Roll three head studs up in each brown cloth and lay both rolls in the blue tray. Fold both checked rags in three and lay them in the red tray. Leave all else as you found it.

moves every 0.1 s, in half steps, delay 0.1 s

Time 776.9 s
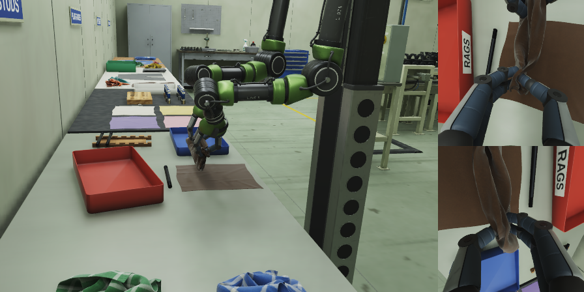C517 R478597589468594492409467476000t500487643i512499643m488498646e548530641 L484598559462585537591528530000t500517643i512505644m488506644e574531540

B492431499
B491430499
B492431499
B492433499
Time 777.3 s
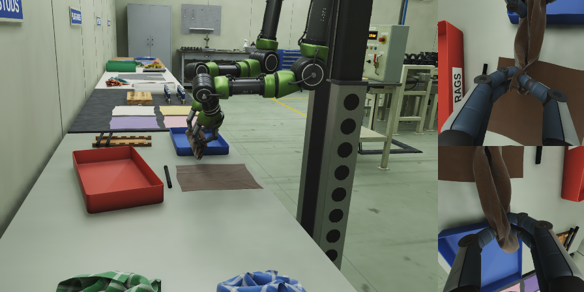C517 R475597618468594492409467476000t500487643i512499643m488499646e546530670 L481598589462585537592528529000t500517643i512505644m488506644e571531569

B492436499
B492440499
B494446499
B495452499
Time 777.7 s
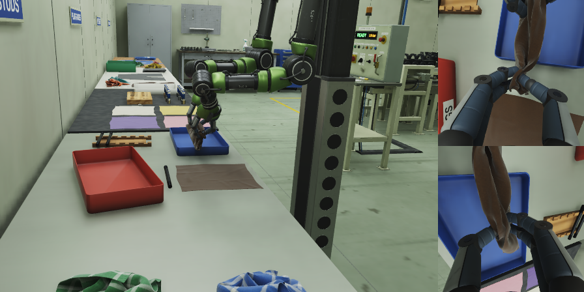C517 R473597646468594492408467476000t500487643i512499643m488498646e544530698 L479598617463585537592528529000t500517643i512505644m488506644e569531596

B495459499
B496466499
B497474500
B498482500
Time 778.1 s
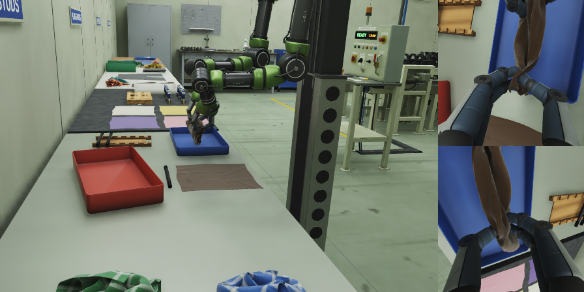C517 R471597665468594492408467477000t500487643i512499643m488498646e542530716 L477598635463585537592528529000t500517643i512505644m488506644e567531614

B499491500
hold
hold
hold
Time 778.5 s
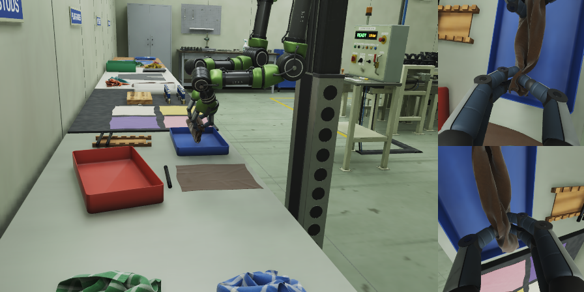C517 R471597670468594492408467477000t500487643i512499643m488498646e541530721 L477598640463585537592528529000t500517643i512505644m488506644e567531619

hold
hold
hold
hold
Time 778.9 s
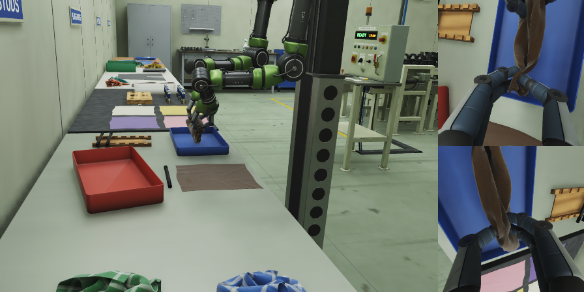C517 R471597669468594493408467477000t500487643i512499643m488498646e542530721 L477598639463585537592528529000t500517643i512505644m488506644e567531619

hold
hold
hold
hold
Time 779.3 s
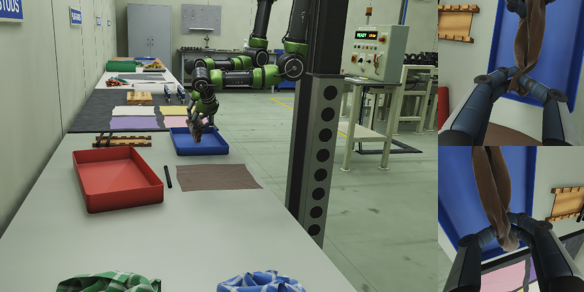C517 R471597669468594492408467477000t500487643i512499643m488498646e542530721 L477598640463585537592528529000t500517643i512505644m488506644e567531619

hold
L504496501
hold
L502498501
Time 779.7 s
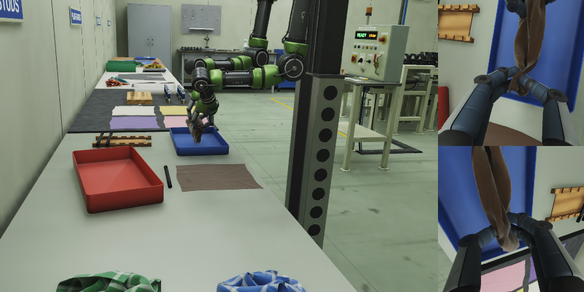C517 R471597669468594492408467477000t500487643i512499643m488498646e542530721 L477598640463585537592528529000t500517643i512505644m488506644e567531619

R497496503501500498500 L495498503
R487496506 L485500506501500498500
R475498511502500494500 L475502511501502496500
R466502514501500492500 L466504514503502492500
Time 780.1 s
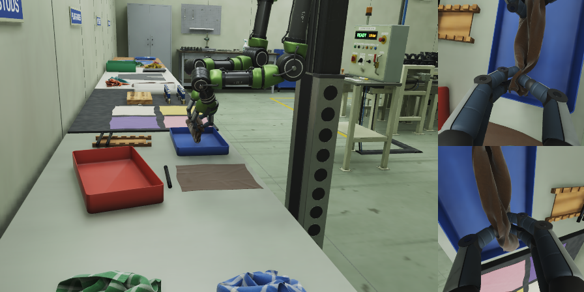C517 R470597669469595493408468477000t500487643i512499643m488498646e541530720 L476598640463585537592528529000t500517643i512505644m488506644e566531619

R461506515501500490500 L461508515503502492500
R461508515501500490500 L463510515503502492500
R469510511501500490500 L469512511503502492500
R474512508501500490500 L474514508503502492500
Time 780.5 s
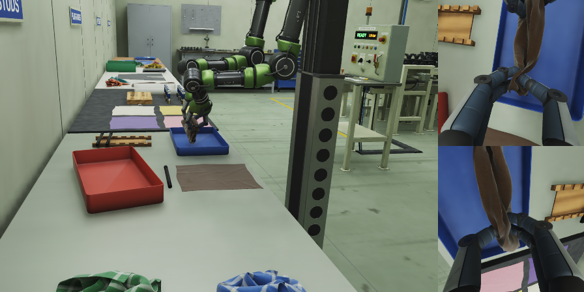C517 R464599671473596493407472476000t500487643i512499643m488498646e535529718 L471599642466586539593524528000t500517643i512505644m488506644e558530619

R480518504502500488500 L480520504503502492500
R482524503500498487500 L483526501503500492500
R485528499500498487500 L485532499503500492500
R489532501498498487500 L490534499503500491500
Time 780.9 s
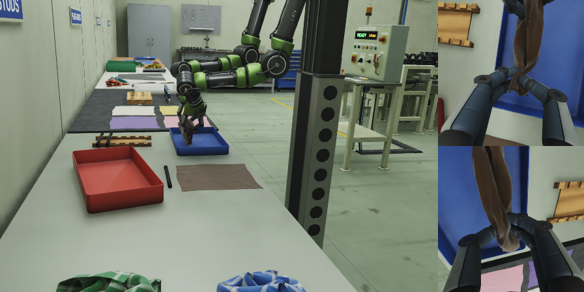C517 R461602672479598494405478476000t500487643i512499643m488499646e529527715 L467602643470587540594519527000t500517643i512505644m488506644e550528619

R493530502500500487500 L494532500503500492500
R497526501499500489500 L496528501503500492500
R500522500499500491500 L500526500
R502518501498500493500 L502522501501500496500
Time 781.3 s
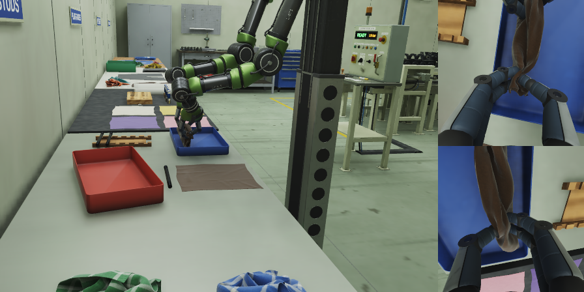C517 R459607672486599493404485476000t500487643i512499643m488499646e523525712 L465608643474587542595515528000t500517643i512505644m488506644e544526618

R502516501500500494500 L504522501501500496500
R500514500500500494500 L502518501
R500514500 L500516500501500496500
R502512501499500496500 L502514501
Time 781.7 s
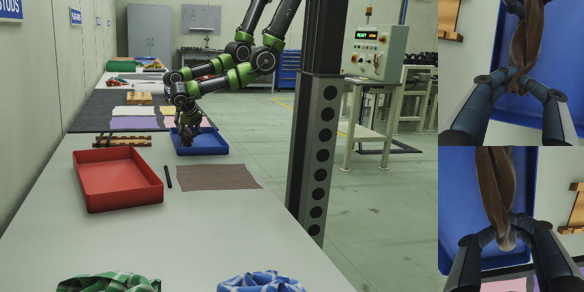C517 R459611672490599493404488476000t500487643i512499643m488499646e519524711 L465611643476587542595512528000t500517643i512505644m488506644e540525618

R502510501499500496500 L502512501
R504508501 L502508501
Rm500485492
hold
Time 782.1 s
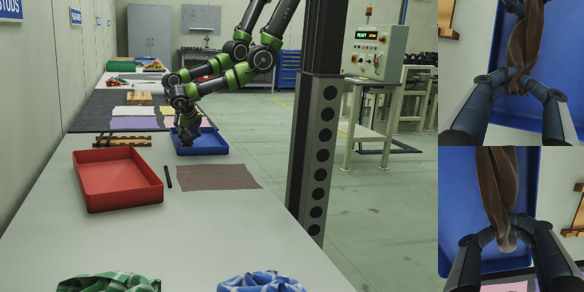C517 R459613672492599493403491476000t500488642i512499643m488499646e517523710 L465614643477588543595511528000t500517643i512505644m488506644e538524618

hold
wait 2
R502502501t500513495i500493497m500488493 L504500501t500487495i500509495m500508495
R504502501t500502499i500507501m500503498 Lt500496499i500493500m500493500
Rt500488502i500523503m500520501 L506500502t500507502i500476502m500480502
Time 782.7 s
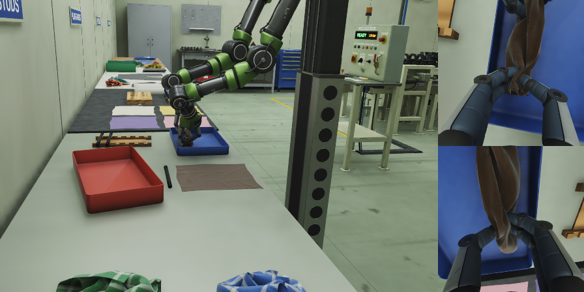C517 R459613672492599493403491476000t500488643i512499643m488499646e517522710 L465614643477588543595511528000t500517643i512505644m488505644e538524618

R506500502t500482503m500525501 L506500502t500513503i500472502m500469503
Rt500483503i500522502m500522501 L506498502t500514503i500477502m500473502
R506498502i500514501m500516500 L506498502t500508501i500484501m500482501
R506498502t500497500m500509500 L506498502
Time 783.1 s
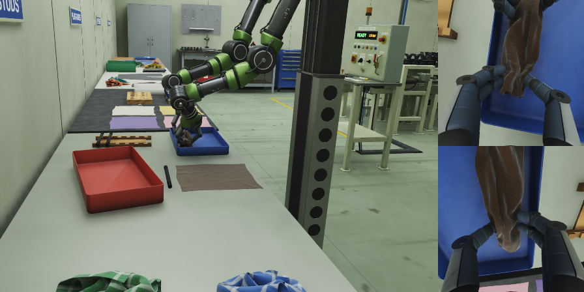C517 R459614672492599493403491476034t500471645i512523646m488522646e517523710 L465614643478588543595511528035t500529645i512478646m488476646e539524618

R508498503 L506498502
L506498502
R508498503 L506498502
L506498500
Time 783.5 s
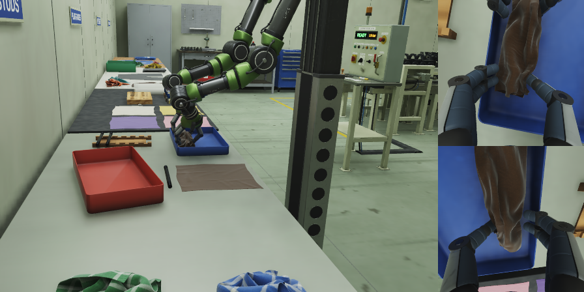C517 R460614673492599493403491476041t500470645i512529646m488528646e518523710 L466614643478588543595511528042t500530645i512472647m488471647e539525618

R506498502 L506498500
hold
hold
hold
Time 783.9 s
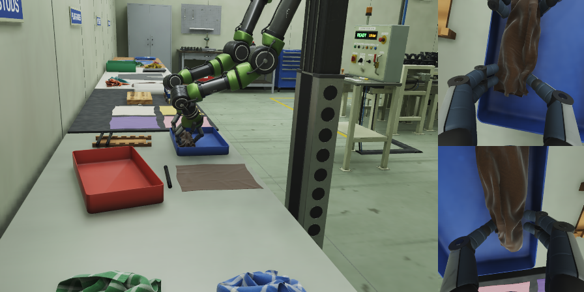C517 R460614673492599493403491476042t500470645i512529646m488529646e518523710 L466614643477588543595511528042t500530645i512471647m488471647e540525618

R504492501499500502500 L504492501
R504482501498500506500 L504482501497498503500
R506468502497502509500 L506470500494498504500
R508456503497502516500 L507460498493496508500
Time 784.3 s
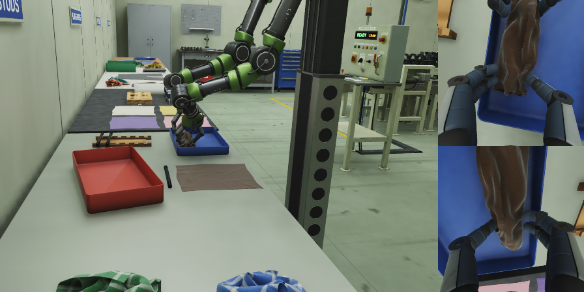C517 R460612673491599492404489476042t500470645i512529646m488529646e519524711 L467613643477588542595511528042t500530645i512471647m488471647e541525618

R509452503496504518500 L510454495492496510500
R507454504496506520500 L511454493492494510500
R505462504497510516500 L512456489491490510500
R503470505497518509500 L514458490489486507500
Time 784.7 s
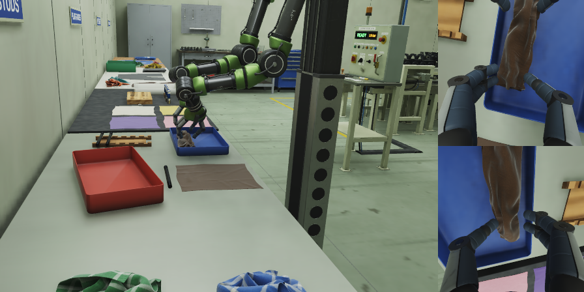C517 R461605673482598490404480478042t500470645i512529646m488529646e527527715 L468606642472588538594517530042t500530645i512471647m488471647e549528619

R502474507499526504500 L515460486488478504500
R501478511498532499500 L520462485488472504500
R499480515499534497500 L525464483487468502500
R500480519499536496500 L527464482487466502500
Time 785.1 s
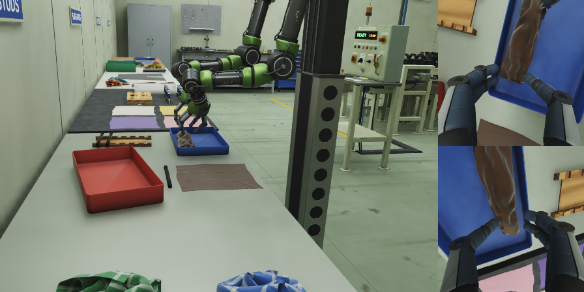C517 R461601675478597493403478494042t500470645i512529646m488529646e532528718 L470600639465590527588522541042t500530645i512471647m488471647e560530619

R501482523499536496500 L530466478485466501500
R500484525501536496500 L536468474485466501500
R499486529499536496500 L539470471485466501500
R496488530499536496500 L542470468487466502500
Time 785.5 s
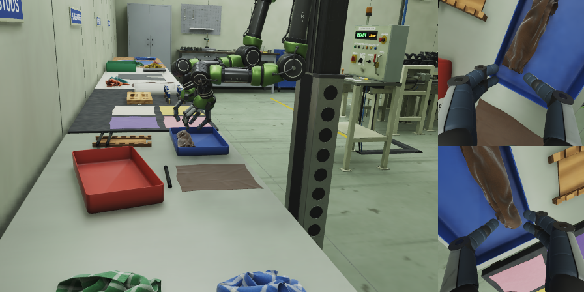C517 R461599678479598496403480510042t500470645i512529646m488529646e532529719 L474595636461591514581526553042t500530645i512471647m488471647e567531620

R498490533499536496500 L545472466487466502500
R497492535499536496500 L545474464487466502500
R496494532501532496500 L542480468487470502500
R498496527501526498500 L534484473489476501500
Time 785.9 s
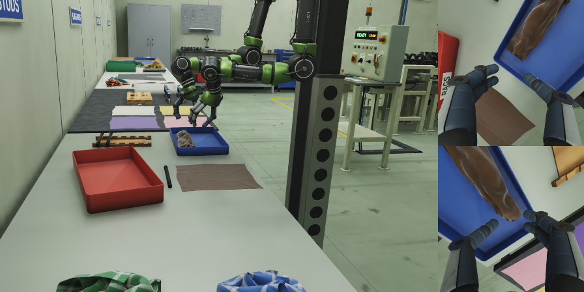C517 R460597683482598500406482529042t500470645i512529646m488529646e533529720 L481591630459591500570531565042t500530645i512471647m488471647e577531620

R498498518 L523490482
R501498511500508500500
hold
hold
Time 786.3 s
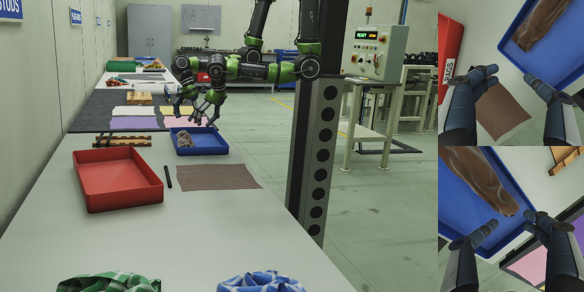C517 R460597686482598502409483537042t500470645i512529646m488529646e534529721 L484590627459591493564534569042t500530645i512471647m488471647e582530620

hold
R501500504501494503500t500495500i500505500m500505500
R497500509503488505500t500487500i500513500m500513500
R492500516505480510500t500487500i500513500m500513500
R488500523506474515500
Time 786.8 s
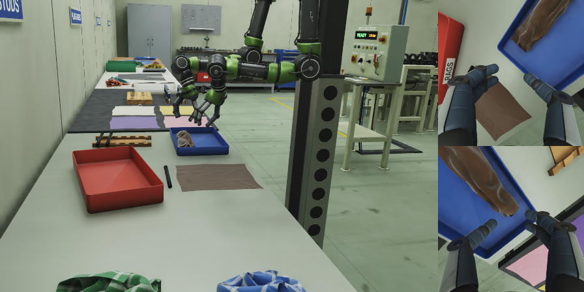C517 R459597687481598502408481534057t500462645i512536647m488536646e534529722 L484590627459591493564534569042t500530645i512471647m488471647e582530620

R486500525507468517500
R483502526508466520500
R482504523508466520500
R480504521508466520500
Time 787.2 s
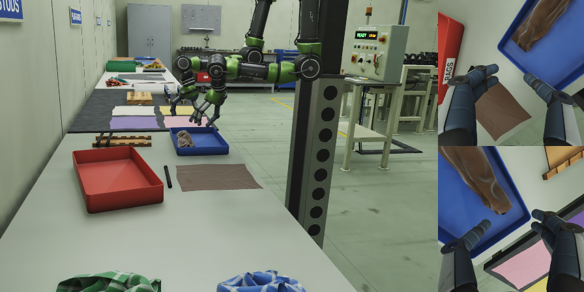C517 R456598690472596501406472518069t500456645i512542647m488542646e536530723 L484590627459591493564534569042t500530645i512471647m488471647e582530620

R479508518508466520500
R478512516506464519500
R476524515504464518500
R475536513501464517500
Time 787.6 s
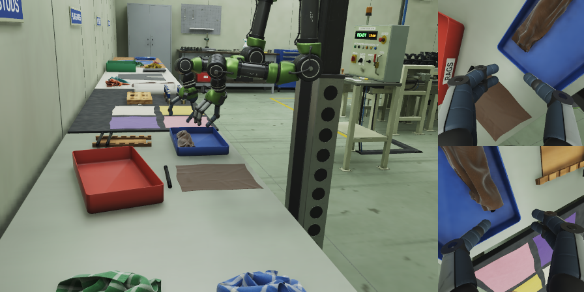C517 R453599693463593499407463502069t500456645i512543646m488542646e538530723 L484590627459591493564534569042t500530645i512471647m488471647e582530620

R477544511499468516500
R485546508499472515500
R492542506499480510500
R497538503
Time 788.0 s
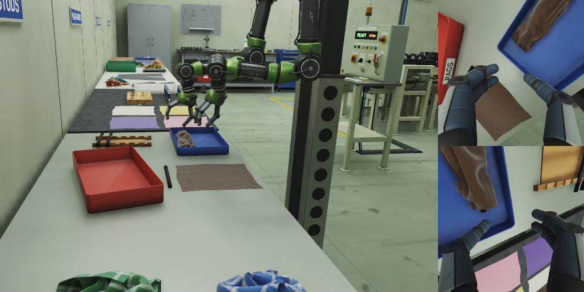C517 R449605694456590492412455485069t500456645i512543646m488542646e538530724 L484590627459591493564534569042t500530645i512471647m488471647e582530620

R500534500
R502530501
R502528501
R502526501
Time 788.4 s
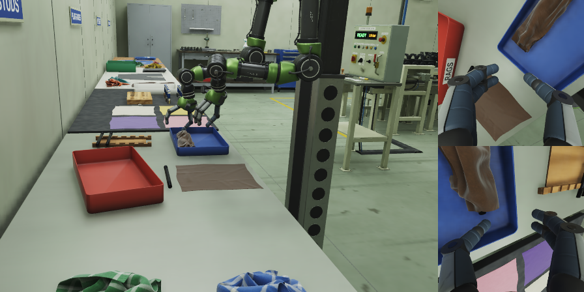C517 R449611695455588490414453481069t500456645i512543646m488542646e537530723 L484590627459591493564534569042t500530645i512471647m488471647e582530620

R500520500
R502514501
hold
hold
